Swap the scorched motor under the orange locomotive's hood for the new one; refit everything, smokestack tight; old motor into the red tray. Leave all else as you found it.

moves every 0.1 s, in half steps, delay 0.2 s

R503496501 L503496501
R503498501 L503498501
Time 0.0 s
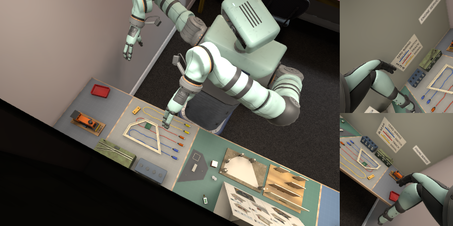C566 R468669400500600500446500416081t513490603i518589604m503590605e489653487 L509639310500600500554500584081t513510603i518411604m503410605e589620307

L504500500
Re498490501 Le499500498
Re499482503 Le500494500
Re500478504 Le501492502
R503500501e500476504 L503502501e500494500
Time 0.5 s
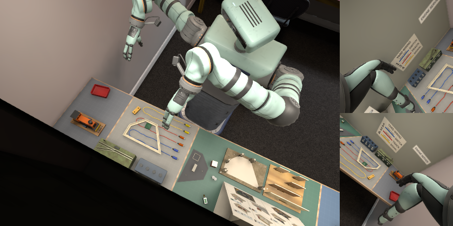C566 R468669400500600500446500416081t513490603i518589604m503590605e489652488 L510639310500600500554500584081t513510603i518411604m503410605e590619307

Re498472505 Le503492501
Re498470505 Le503488501
Re499466507 Le504488503
Re501462506 Le504488503
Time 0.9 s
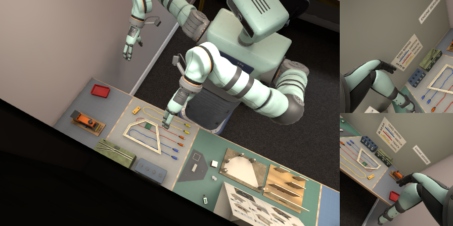C566 R468669400500600500446500416081t513490603i518589604m503590605e490646490 L509639310500600500554500584081t513510603i518411604m503410605e591616307

Re501462506 Le504486505
Re497466504 Le503488505
Re497460504 Le504484507
Re497456504 Le505484506
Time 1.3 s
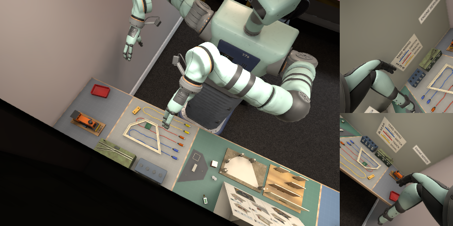C566 R468669400500600500446500416081t513490603i518589604m503590605e490639492 L509639310501600500554500584081t513510603i518411604m503410605e592612308

Re497456504 Le504484507
Re496456502 Le504484507
Re496460500 L503498501e504486507
Re496462500 Le504486507
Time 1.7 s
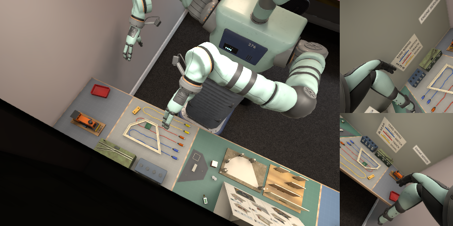C566 R468669400500600500446500416081t513490603i518589604m503590605e490629493 L510639310501600500554500584081t513510603i518411604m503410605e594608309

Re495462498 Le504486507
Re495464498 Le502488508
R504494500e494462496 Le502488508
Re494462496 Le502486508
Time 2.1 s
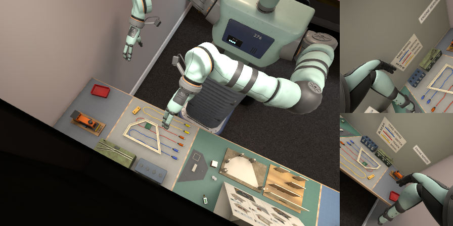C566 R468670400500600500446500416081t513490603i518589604m503590605e489621493 L509639310501600500554500584081t513510603i518411604m503410605e595605311

Re494464496 L504496500e502488508
R503494501e493460495 Le502486508
Re492460493 Le503486510
Re493470495 L504496503e502490508
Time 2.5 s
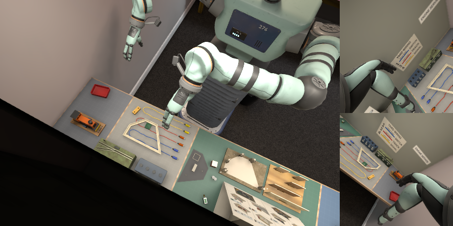C566 R468669400500600500446500416081t513490603i518589604m503590605e488612492 L509639310501600500554500584081t513510603i518411604m503410605e595601312

Le498496505
Re497490499 L504496500
hold
L502494499
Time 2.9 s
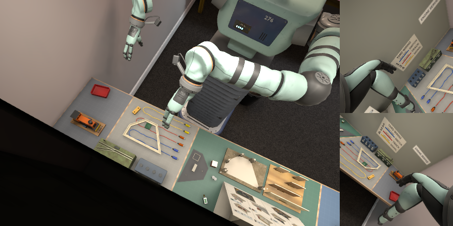C566 R468669400500600500446500416081t513490603i518589604m503590605e487608491 L510639311501600500554500584081t513510603i518411604m503410605e596600313

L503496501
hold
hold
R507504501500498500500 L512502501500504500500t500498501i500502501m500502500
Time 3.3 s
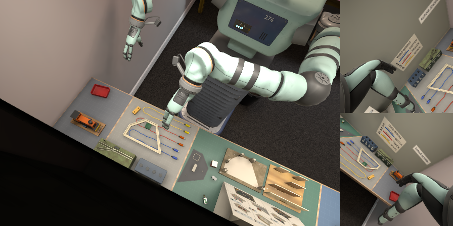C566 R468669400500600500446500416081t513490603i518589604m503590605e487608491 L509639310501600500554500584081t513510603i518411604m503410605e596599313

R511518499500496500500 L520514499500510500500t500493501i500507501m500508500
R518540496500492500500 L534530497501520502500t500489501i500511501m500512500
R526560494500490500500 L549546496501528502500t500488500i500512500m500512500
R533572490498488501500 L560558495500534500500t500488500i500511500m500512500
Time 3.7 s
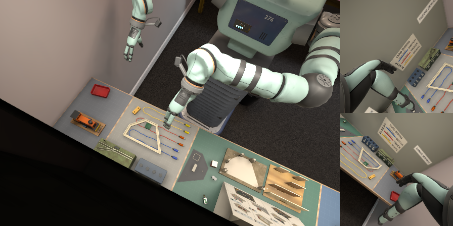C566 R469673400500600500448500415081t513490603i518589604m503590605e486608490 L512642310500600500559500581078t513506604i518416606m504415605e601603310

R539578490498484501500 L566566494500540500500t500485501i500509501m500505500
R550576489500482500500 L569570495500542500500t500497500i500501500m500501500
R562568485500482500500 L569570495500540500500t500493500i500503500m500503500
R574552479500482500500 L569568495502540499500t502475494i500516497m500510498
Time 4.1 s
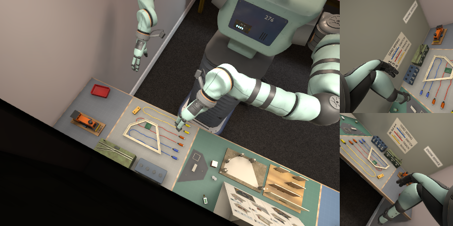C566 R476690397500600500457500410081t513490603i518589604m503590605e484620487 L525656309500600499579501561050t513490605i518429606m504427605e618615301

R584538477500484500500 L569570495502542499500t500502500i500500499m500502500
R590522474500484500500 L568570493500542500500i500496500
R593510472500484500500 L568570493500540500500
R593504472499484498500 L562564494500536500500
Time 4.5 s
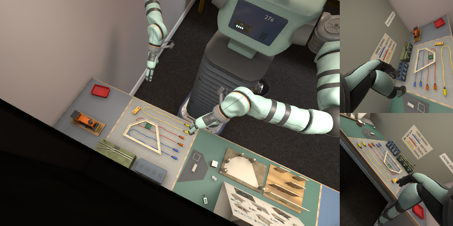C566 R493702392499600500469500405081t513490603i518589604m503590605e487640484 L540673308500600500594500534035t513481604i518435605m504432605e637626300

R591502473501484497500 L551552495500532500500
R584500477500486500500 L537536498500522500500
R573500480500488500500 L522520500500512500500
R553500485499492498500 L512508501501506497500
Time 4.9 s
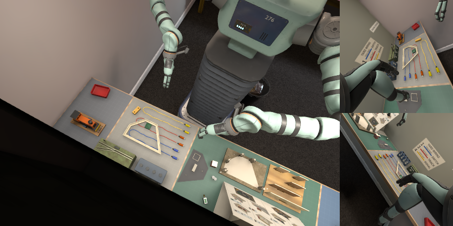C566 R513703386500600500481500402081t513490603i518589604m503590605e492655477 L552686306499600500600501508049t513491605i518430605m504429605e648631301

R534498492499494498500
R514498497 L500496500500500500500
R504498500
hold
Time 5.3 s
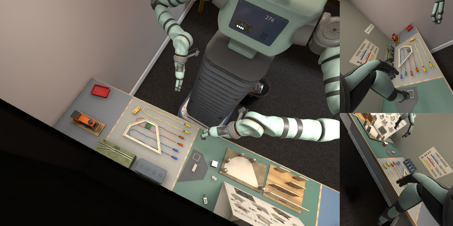C566 R523704383500600500487500401081t513490603i518589604m503590605e495662473 L554688306500600500600500504050t513492605i518430605m504429605e649631301

R501496502
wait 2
R501496502 L502496504
L502494504
hold
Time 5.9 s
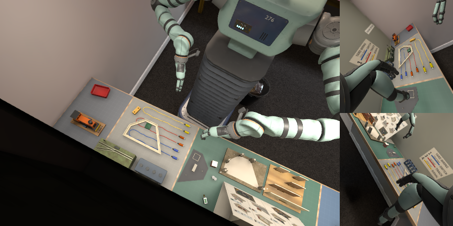C566 R523704383500600500487500401081t513490603i518589604m503590605e495661474 L554688306500600500600500504050t513492605i518430605m504429605e649631301

hold
hold
R503496501e517516503
Re552540515
Re581554520
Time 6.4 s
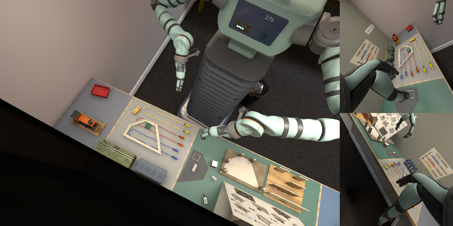C566 R523703383500600500487500401081t513490603i518589604m503590605e497663474 L554688306500600500600500504050t513492605i518430605m504429605e649631301

Re596556515 L504496503
Re605554506
Re610550497
Re614544487
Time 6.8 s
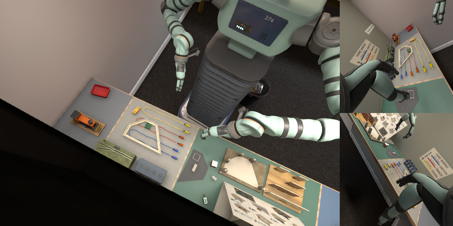C566 R523703383501600500487500401081t513490603i518589604m503590605e517675478 L554688306500600500600500504050t513492605i518430605m504429605e649631301

Re616538477
Re606528470
R501498502e565514477
hold
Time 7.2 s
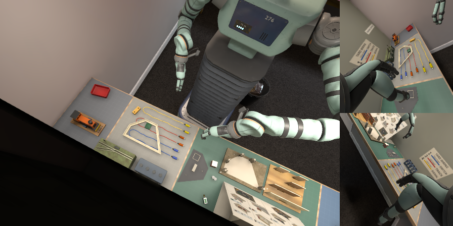C566 R523703383501600500487500401081t513490603i518589604m503590605e541683473 L554688306500600500600500504050t513492605i518430605m504429605e649631301

hold
B500499499
B505493491
B513481476
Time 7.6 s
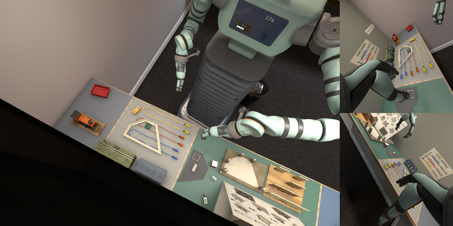C566 R523703383500600500487500401081t513490603i518589604m503590605e544683472 L554688306500600500600500504050t513492605i518430605m504429605e649631301

B520470462
B522465457
B519470463
B512482478
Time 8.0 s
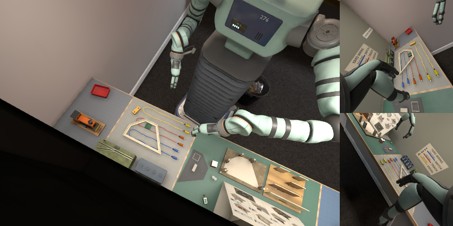C566 R507703391500600500477500403081t513490603i518589604m503590605e536683478 L529688312500600500600500494050t513492605i518430605m504429605e623631297

B507491488
B511488481
R512494497501500502500 B519478466
B525471457
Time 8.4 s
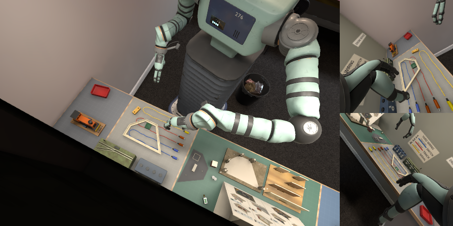C566 R498703396500600500472500404081t513490603i518589604m503590605e532683482 L517688316500600500599500489050t513492605i518430605m504429605e608630295

B525471458
B519478470
B510490486
B510492486
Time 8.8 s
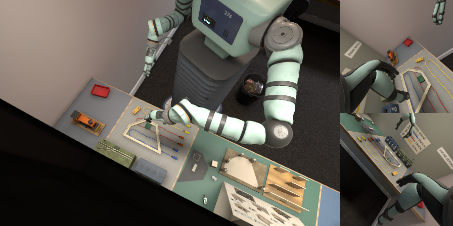C566 R476705407502600500460501408081t513490603i518589604m503590605e523683487 L484689325502600500597499476050t513492605i518430605m504429605e577631293

B519485472
B528477459
B531474456
B526478464
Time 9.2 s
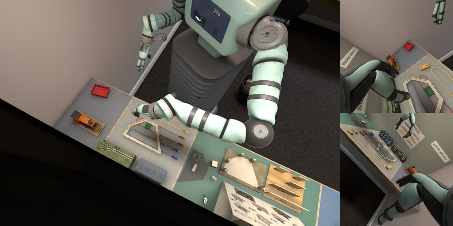C566 R471702413498600500453499412081t513490603i518589604m503590605e519683490 L473687330498600500595502469050t513492605i518430605m504429605e557631292

B515487480
B509493488
B516491479
B527484464
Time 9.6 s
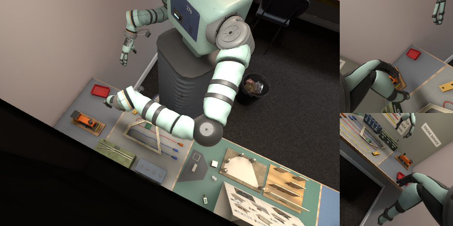C566 R455705421501600500446501416081t513490603i518589604m503590605e515683493 L450689339501600500592499462050t513492605i518430605m504429605e537630292

B533479456
B532480459
B522487473
hold
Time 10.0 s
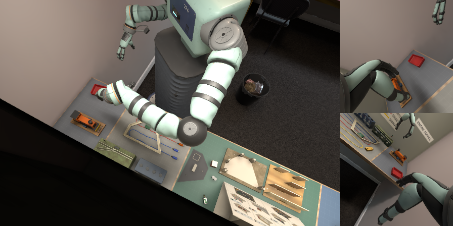C566 R441704431501600500436501423081t513490603i518589604m503590605e507683496 L427689350501600500587499451050t513492605i518430605m504429605e505631295

hold
hold
hold
hold
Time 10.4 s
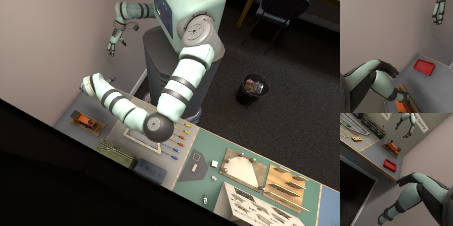C566 R442703433499600500435500424081t513490603i518589604m503590605e508683497 L426687352499600500586500449050t513492605i518430605m504429605e502630295

hold
hold
hold
hold
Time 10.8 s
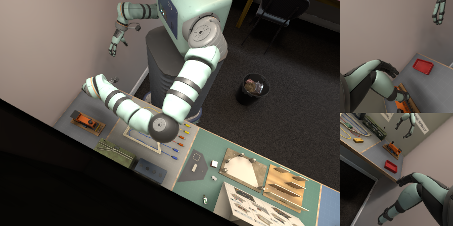C566 R440704433501600500435500424081t513490603i518589604m503590605e506683496 L424688352501600500586500449050t513492605i518430605m504429605e501631295

hold
L496502491500506500500t500496500i500504500m500504500
L489510481500514500500t501485498i500509499m500505499
L483518461500526500500t500499500i500502500m500502500
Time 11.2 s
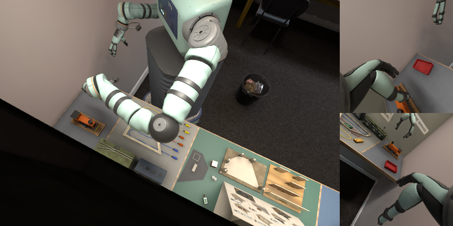C566 R441703433500600500435500424081t513490603i518589604m503590605e507683496 L425688351500600500585500447049t513491605i518430605m504430605e502631295

L479524443499538498500t500490498i500507499m500504499
L471530427498548501500t499504500i500498500m500501500
L468534420499554503500
L474540437501552502500m500499501
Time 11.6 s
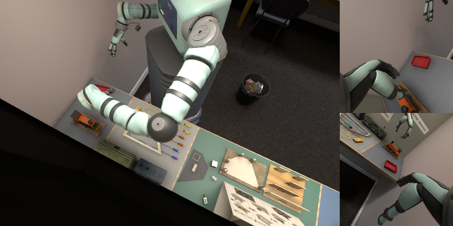C566 R441703433500600500435500424081t513490603i518589604m503590605e507683496 L420693341501600500571499430035t513483604i518437605m504434605e500633297

L482542460500544500500
L493536481498532501500
L500524496496520502500
L502510499
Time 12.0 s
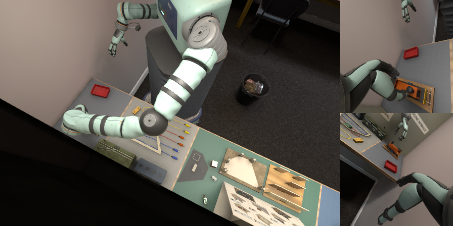C566 R441703432500600500435500424081t513490603i518589604m503590605e507683496 L415702329501600501542501409041t512487604i518434605m504434605e491640306

hold
L503498501500500500500
hold
hold
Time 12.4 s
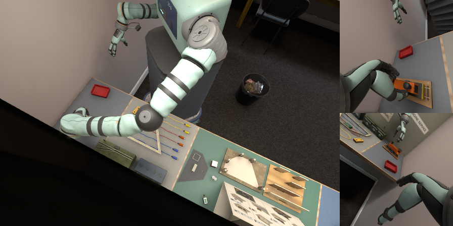C566 R441703433500600500435500424081t513490603i518589604m503590605e507683496 L415705329500600500536500407041t512487604i518434605m504434605e490641307

hold
L503504501
L503514501t500497500i500502500m500503499
L502524504t500495500i500505500m500505499
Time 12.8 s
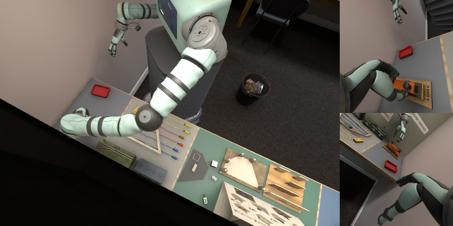C566 R441703433500600500435500424081t513490603i518589604m503590605e507683496 L415706328500600500536500407041t512487604i518434605m504434605e490641307

L502528504t500492500i500507500m500508500
L501520502t500489500i500511500m500511500
L501512502t500499500i500502500m500501500
L503506501t501493498i500505499m500502499
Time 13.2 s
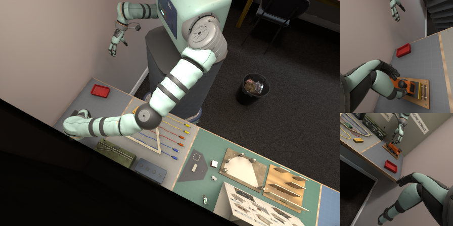C566 R441703433500600500435500424081t513490603i518589604m503590605e507683496 L415712329500600500536500407026t512480604i518441605m504442605e489644310

Lt500498500i500503500m500504500
Lm500504501
Lt500501501i500503501m500504501
Lt500503500i500504500m500505500
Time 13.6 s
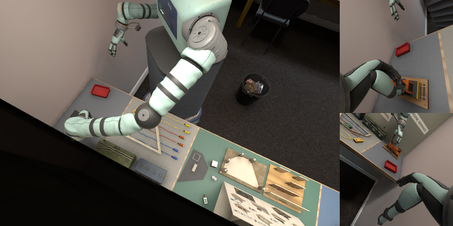C566 R441703433500600500435500424081t513490603i518589604m503590605e507683496 L415713329500600500536500407017t513476604i518446605m504446606e489645311

Lt500503500i500505500m500506500
Li500506500m500501500
Lt501492498i500504498m500502498
Lt501483496i499509496m500505497
Lt502478493i499512494m500507496
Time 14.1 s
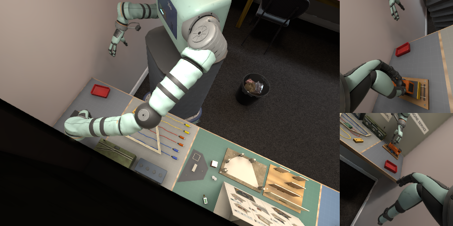C566 R441703433500600500435500424081t513490603i518589604m503590605e507683496 L415713329500600500536500407016t513477604i518450606m504449606e489645311

Lt502481494
Li499513495m501508497
Lt501482494
hold
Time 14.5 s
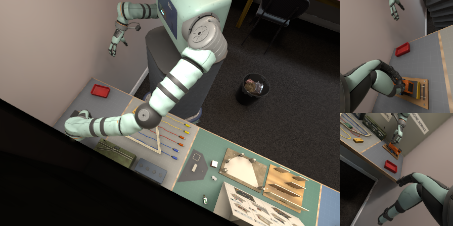C566 R441703433500600500435500424081t513490603i518589604m503590605e507683496 L415713329500600500536500407011t513473604i517450605m504449605e489645311

hold
L500496500500498500500
L500496500500490500500
L500496500500470500500
L500496500500448500500
L499496498498424501500
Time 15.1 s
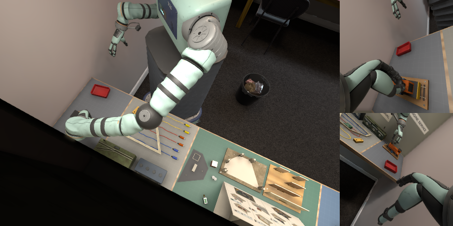C566 R441703433500600500435500424081t513490603i518589604m503590605e507683496 L415713329501600500551500414011t513473604i517450605m504449605e491645308

L499498498498408501500
L502498499501410502500
L503498501503418501500e520496486
L501498502503418501500e528546506
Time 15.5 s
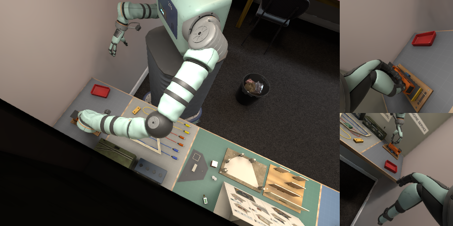C566 R441703433500600500435500424081t513490603i518589604m503590605e507683496 L415713329501600499593499462011t514473604i518450605m504449605e499640300

L501498502500406500500
L502498499498394501500
L501498497499390503500
L501498497498390501500
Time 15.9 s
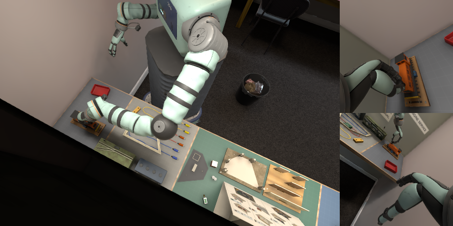C566 R441703433500600500435500424081t513490603i518589604m503590605e507683496 L414713329501600501594499534011t513473604i518450605m504449605e503651304

L503498496497390499500
L504498498498392501500
L504496498498392501500
L504496498497396499500
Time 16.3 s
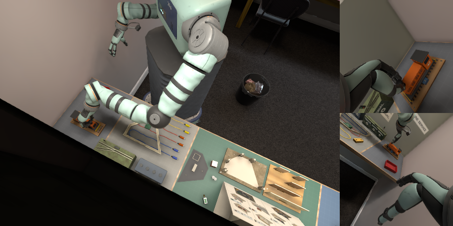C566 R441704433500600500435500424081t513490603i518589604m503590605e507683496 L414712329500600501539499592011t514474604i517450605m504450605e495663321

L504498500496414497500e446496585
L507498501497438499500t500481493m500507497
L505498502500464500500
L505498502500482500500
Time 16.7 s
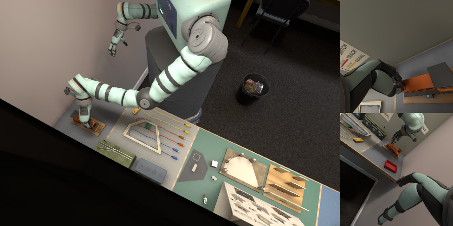C566 R441704433500600500435500424081t513490603i518589604m503590605e507683496 L414712328500600500482500598011t514474604i517451605m504450605e485664339

hold
hold
L503496501500500500500
hold
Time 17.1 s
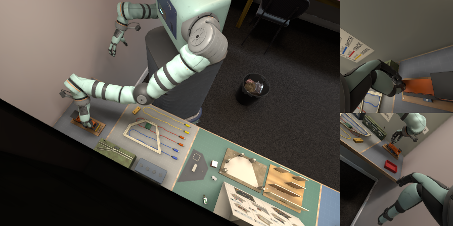C566 R441704433500600500435500424081t513490603i518589604m503590605e507683496 L414712328500600500477500597011t514474604i517450605m504450605e483663341

hold
Lt499481492i500512495
hold
L503496501500500500500
hold
